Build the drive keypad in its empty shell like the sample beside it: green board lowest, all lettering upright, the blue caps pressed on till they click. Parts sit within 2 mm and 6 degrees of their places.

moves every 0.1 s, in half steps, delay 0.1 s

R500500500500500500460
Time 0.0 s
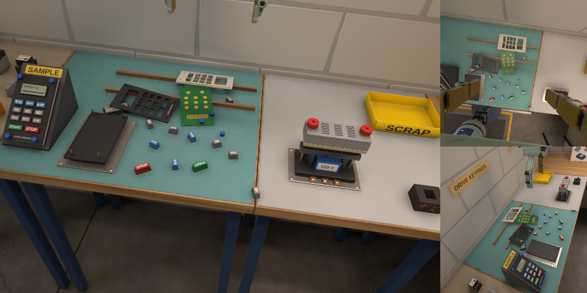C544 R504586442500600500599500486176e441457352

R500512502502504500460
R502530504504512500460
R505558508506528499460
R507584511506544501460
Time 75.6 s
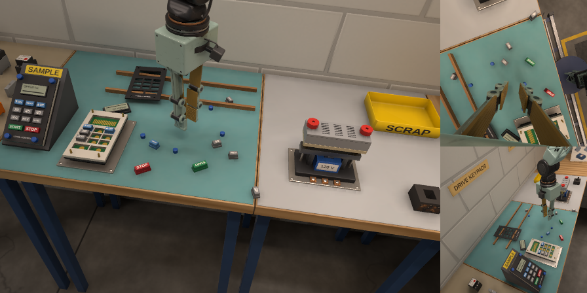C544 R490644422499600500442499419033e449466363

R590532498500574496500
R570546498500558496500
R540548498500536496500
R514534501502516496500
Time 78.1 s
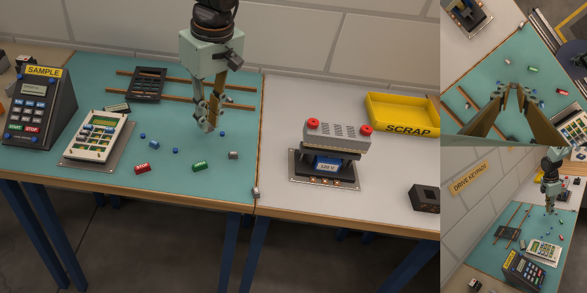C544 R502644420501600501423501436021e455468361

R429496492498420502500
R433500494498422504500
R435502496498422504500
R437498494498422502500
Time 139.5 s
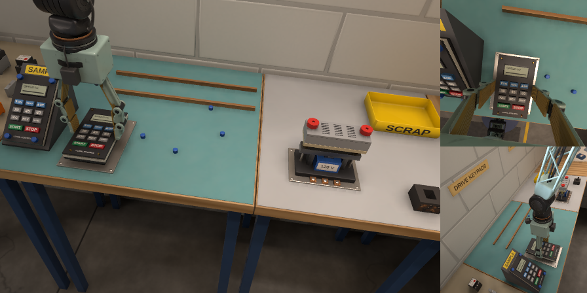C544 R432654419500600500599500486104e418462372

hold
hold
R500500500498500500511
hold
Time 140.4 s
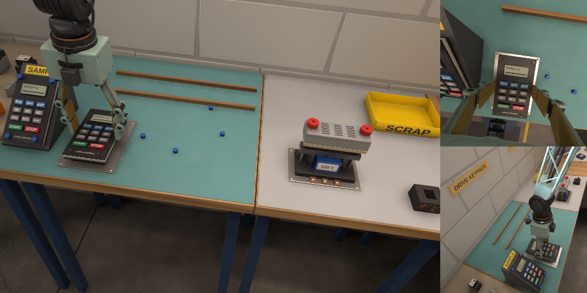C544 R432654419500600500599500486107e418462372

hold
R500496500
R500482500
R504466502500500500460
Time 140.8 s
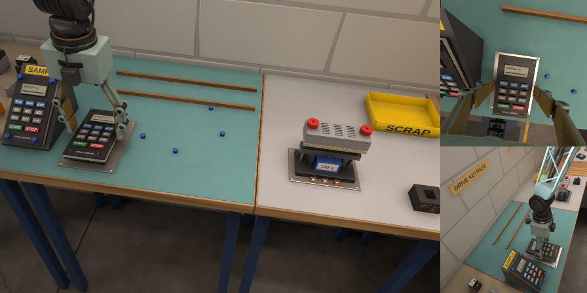C544 R432653419500600500599500486116e418462372

R525456506500500500460
R551456513500500500460
R580472521500500500460
R597492525500500500460
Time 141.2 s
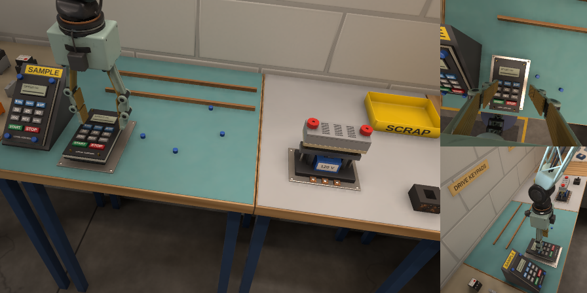C544 R440644421500600500599500486084e419458365

R597516525500500500460
R582530521500500498463
R551536513
R523534506
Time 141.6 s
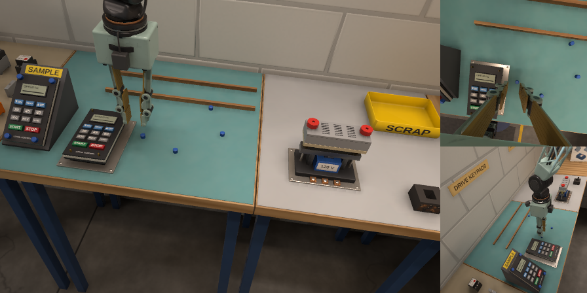C544 R457647425498600500599502487034e432463368

R506522501
hold
hold
hold
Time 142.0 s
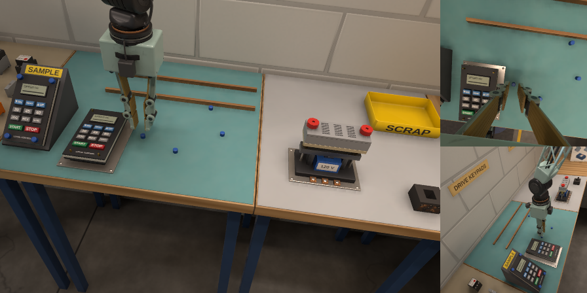C544 R460652426499600500599500486026e434466371

R500520500
R500538498
R500544500
R500534500500500500474
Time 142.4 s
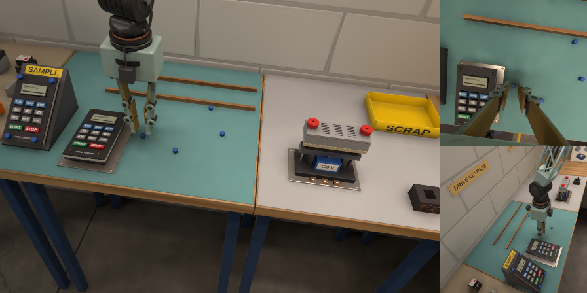C544 R460657426500600500599500486026e435468374

R500518500
hold
hold
hold
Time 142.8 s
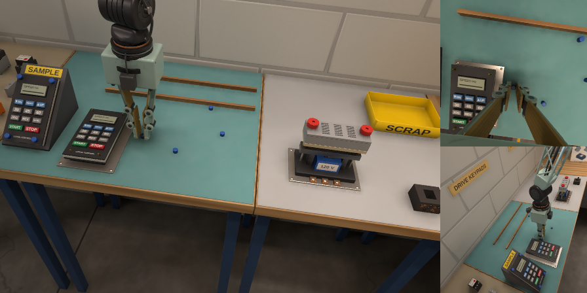C544 R460660426500600500599500486013e437471377

hold
R500496500
R500478500
R496454496
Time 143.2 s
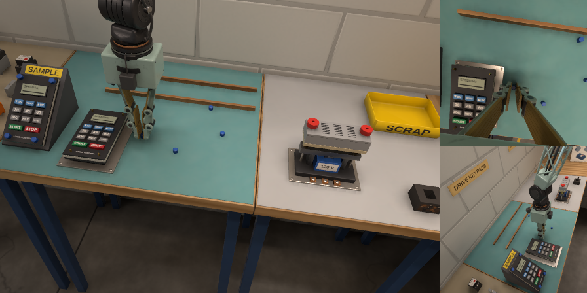C544 R460659426500600500599500486012e437471377

R484432479
R468426459
R448444432
R434470414
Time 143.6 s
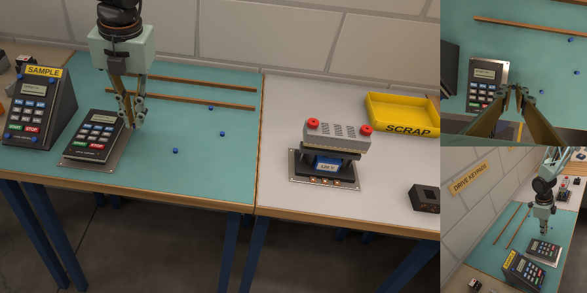C544 R455645420501600501599499486012e431461366

R430494410
R434506414
R450518436
R468520461
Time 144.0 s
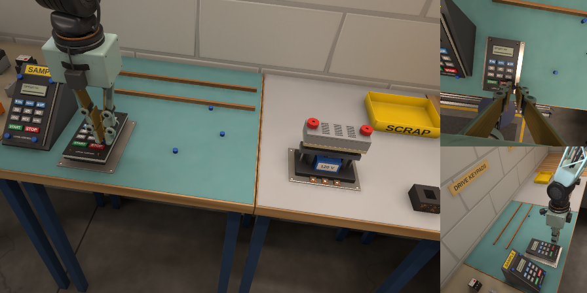C544 R441644402501600502599499486012e422453355

R486514483
R497506494
hold
hold
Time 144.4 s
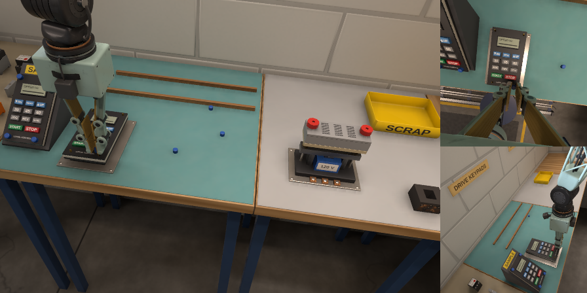C544 R438646398500600500599500486012e421453356

R500512500
R500522500
R500524500
R500518498
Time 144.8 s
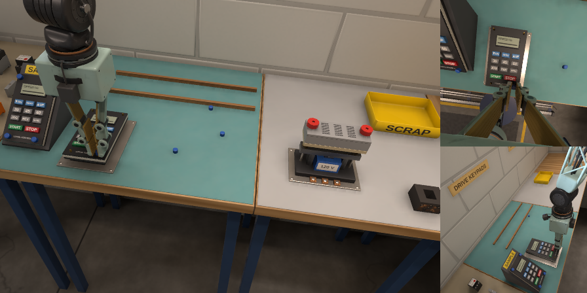C544 R438650398500600500599500486012e422454358

R500518500
R500524500
hold
hold
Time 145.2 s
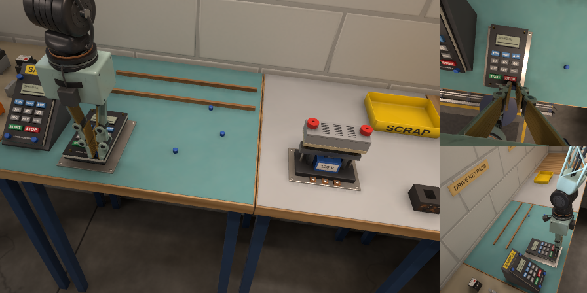C544 R438651398500600500599500486013e423456360

hold
R500508500
R500502500500500500510
R500500500500500500509
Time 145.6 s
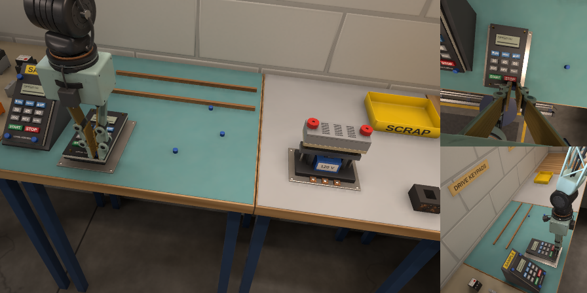C544 R438651398500600500599500486012e423456361

hold
hold
R502496500
R502480500
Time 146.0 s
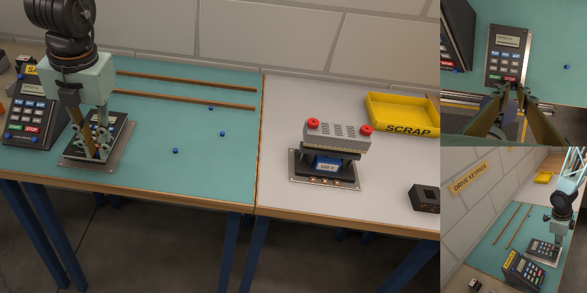C544 R438651398500600500599500486021e423456361

R506464501500500500504
R533462511
R568474524
R597488533
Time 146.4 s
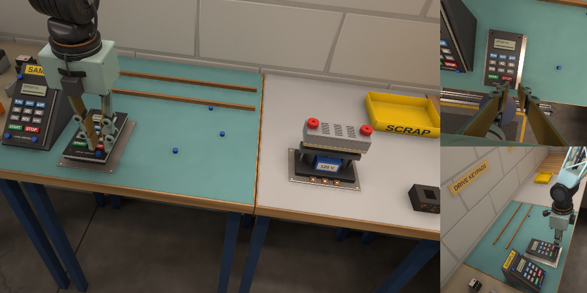C544 R443645400500600501599500486025e423453355

R612496538
R618502540
R618508540
R606526537
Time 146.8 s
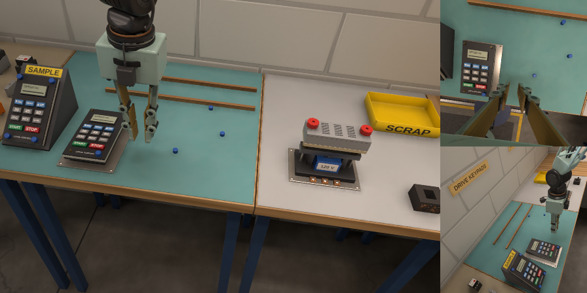C544 R467644408498600500599502486025e435457356

R591544532
R558550519
R527544508
R506526503
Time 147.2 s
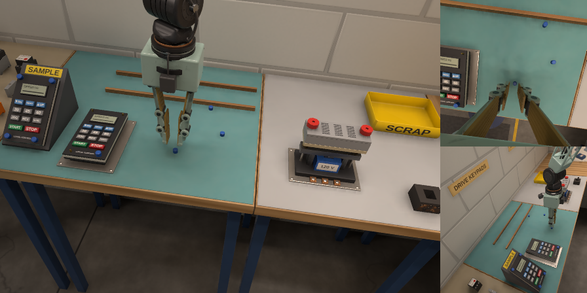C544 R483652413498600499599502486025e449466363

hold
hold
hold
hold
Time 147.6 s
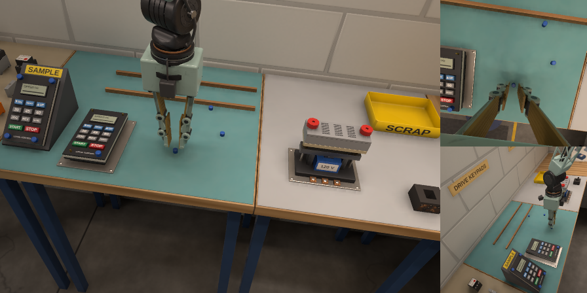C544 R483654413500600500599500486025e450467365

R500514500
R500526500
R500530500
R500522498500500500475
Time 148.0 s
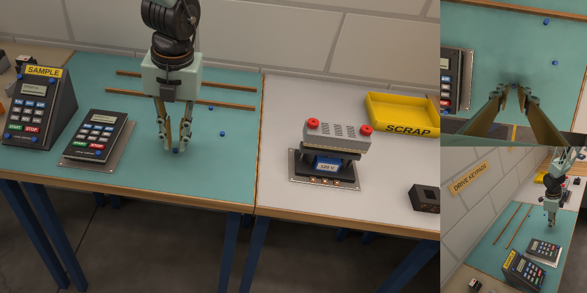C544 R483658413500600500599500486025e451469367

R500512500
hold
hold
hold
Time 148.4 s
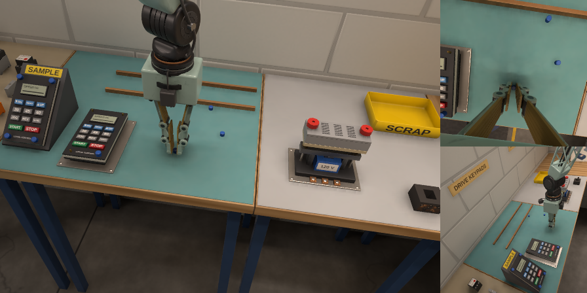C544 R483660413500600500599500486012e452471368

hold
R500496500
R500476500
R494454499
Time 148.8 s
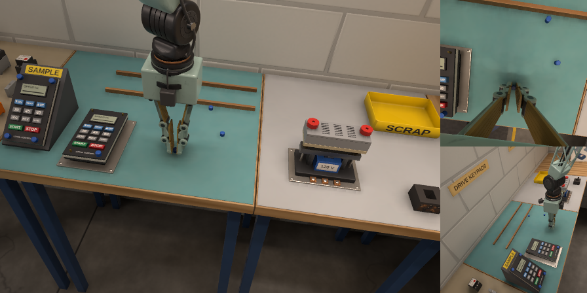C544 R483660413500600500599500486012e452471368

R471432493
R447426489
R414442482
R390470478
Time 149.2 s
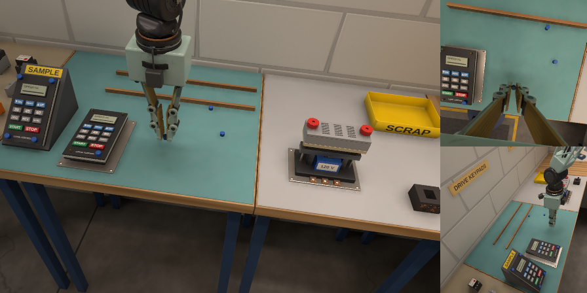C544 R477647412501600501599499486012e443462360

R379492477
R377498475
R377502473
R377502473
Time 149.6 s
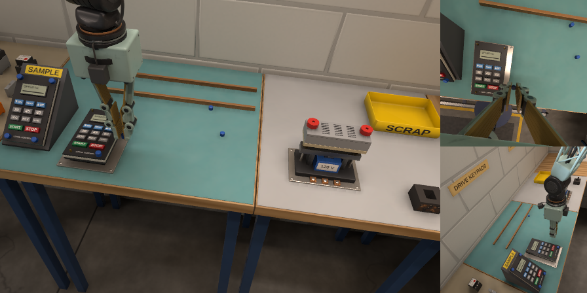C544 R449643407502600501599498486012e427454356

R381504474
R392510478
R420516483
R451520488
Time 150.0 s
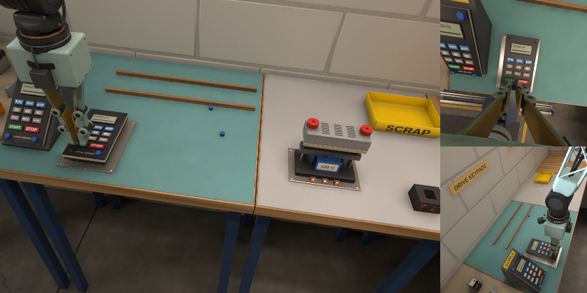C544 R428644402503600501599498486012e412451356

R480516496
hold
R500500500
R500500500
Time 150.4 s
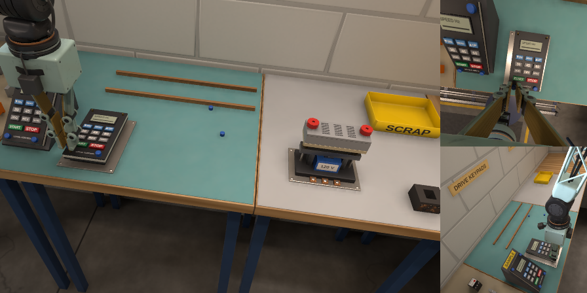C544 R421647401500600500599500486012e410452358

hold
hold
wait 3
R500510500
R498522500
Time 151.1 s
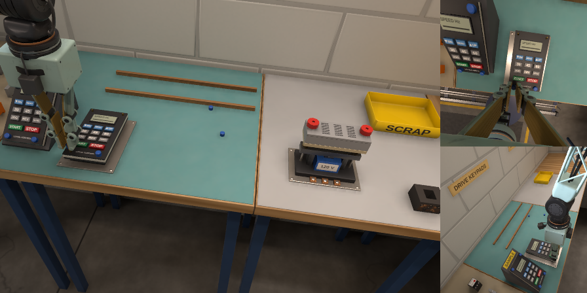C544 R421647401500600500599500486012e411452358

R500524500
R500520500
R500518500
R500522500
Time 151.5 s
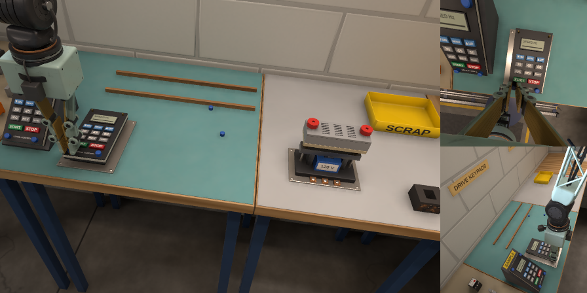C544 R421650401500600500599500486012e411455362

R500524498
hold
hold
R500512498
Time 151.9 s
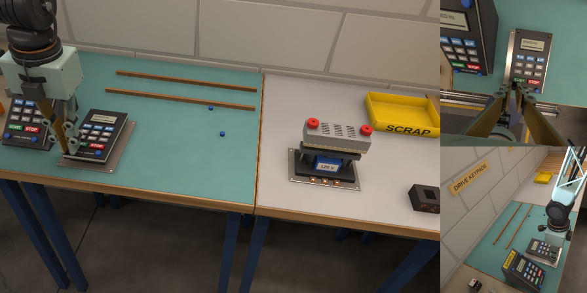C544 R421651401500600501599500486012e411455363

R500502498498500500510
R500500498500500500509
hold
hold
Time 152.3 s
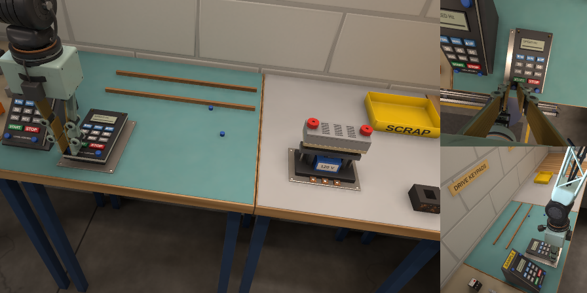C544 R421651401500600500599500486022e411455362

R500496500
R500480500
R506464503500500500504
R535466513
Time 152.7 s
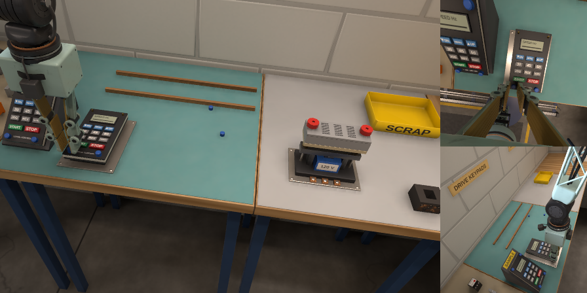C544 R421648401500600500599500486021e411454361

R568480524
R596492536
R608496537
R616500540
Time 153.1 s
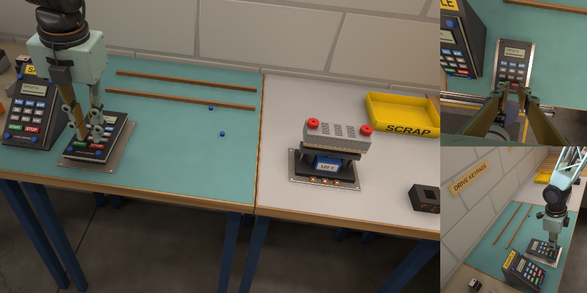C544 R436643406499600500599501487025e417452357

R620502539
R620502541
R618502542
R618502542
